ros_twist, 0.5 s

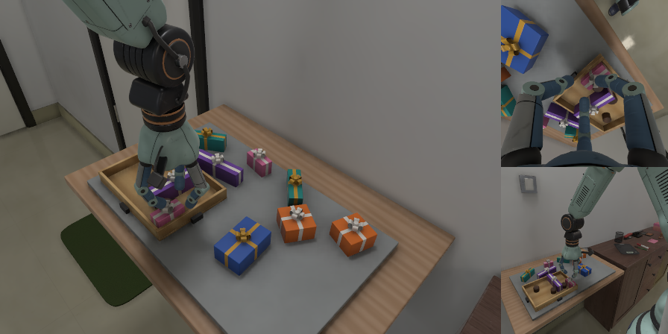R 384 134 93, 1 1 -100, -42 91 1, 38, tips 0 -27 147, 24 13 147, -24 13 147. Base. Camera 222 -293 528, 46 61 -64, 81 -58 2

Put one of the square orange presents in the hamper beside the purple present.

twist: {linear: {x: 0.188, y: -0.164, z: 0.015}, angular: {x: -0.01, y: 0.00, z: 0.02}}
gripper: {position: 0.038}
thumb: {thumb_x: 0.000, thumb_y: 0.000, thumb_z: 0.000}
index: {index_x: 0.000, index_y: 0.000, index_z: 0.000}
middle: {middle_x: 0.000, middle_y: 0.000, middle_z: 0.000}
cmd_vel: {linear: {x: 0.000, y: 0.000}, angular: {z: 0.000}}
